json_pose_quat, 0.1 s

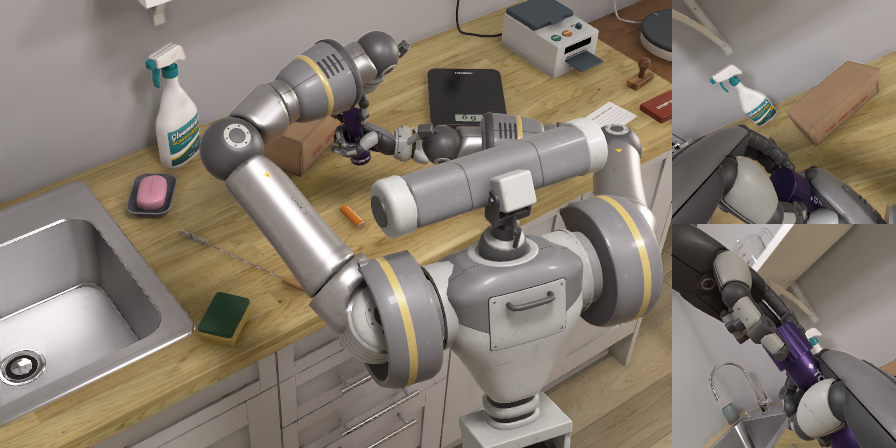R 606 100 208, -27 95 -14, 91 30 29, 0, tips 1 48 93, 15 33 77, 5 32 62, -6 22 59, -14 24 65. L 624 59 260, -1 -20 -98, -82 -55 12, 27, tips 12 -18 105, 20 -58 105, 4 -58 105, -8 -36 47, -18 -35 42. Camera -750 573 1335, 70 -24 -67, -34 -94 -1
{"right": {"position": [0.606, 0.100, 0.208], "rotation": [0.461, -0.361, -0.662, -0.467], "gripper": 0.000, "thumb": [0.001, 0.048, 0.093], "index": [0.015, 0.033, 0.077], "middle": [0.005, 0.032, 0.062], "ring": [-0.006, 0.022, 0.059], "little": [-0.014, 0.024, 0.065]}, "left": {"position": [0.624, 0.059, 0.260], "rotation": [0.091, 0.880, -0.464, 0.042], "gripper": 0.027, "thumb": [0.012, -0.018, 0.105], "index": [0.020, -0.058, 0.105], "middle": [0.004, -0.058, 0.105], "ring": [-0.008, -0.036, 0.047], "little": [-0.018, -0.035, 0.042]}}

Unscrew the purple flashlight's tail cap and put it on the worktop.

{"right": {"rotation": [0.459, -0.361, -0.664, -0.467], "thumb": [0.008, 0.074, 0.073], "index": [0.014, 0.031, 0.075], "middle": [0.006, 0.028, 0.058], "ring": [-0.008, 0.023, 0.052], "little": [-0.013, 0.023, 0.059]}, "left": {"position": [0.624, 0.059, 0.259], "rotation": [0.091, 0.876, -0.472, 0.041], "gripper": 0.028, "thumb": [0.012, -0.018, 0.104], "index": [0.019, -0.058, 0.105], "middle": [0.004, -0.059, 0.105], "little": [-0.018, -0.034, 0.043]}}
